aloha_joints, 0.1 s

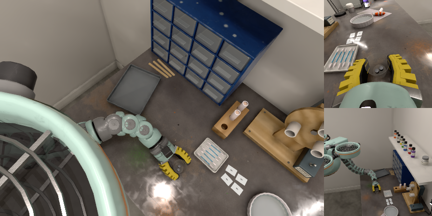R joints 64 10 0 15 -63 -23 -101, 257 -491 29, -60 -67 -43, -75 67 1, 42. Torso joints 690. Camera 171 -402 699, 42 -4 -91, -1 -100 4
[1.120, 0.173, 0.002, 0.267, -1.092, -0.409, -1.768, 0.48, 0.690]

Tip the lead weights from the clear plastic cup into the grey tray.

[1.120, 0.173, 0.002, 0.267, -1.092, -0.409, -1.768, 0.42, 0.690]
